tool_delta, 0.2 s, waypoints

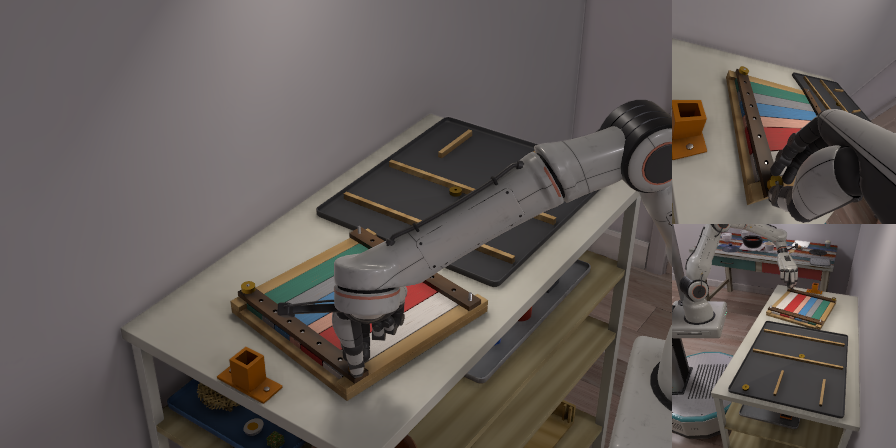R -12 1065 1217, 0 100 3, 1 -3 100, 12, tips 21 50 177, 33 83 178, 9 82 178, -14 57 93, -30 56 85. Base. Camera 1132, -2 55 83, 100 4 0

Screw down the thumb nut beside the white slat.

R505506486499500500506t508497500i500503499m499503500r500500500l500500500 B500500500
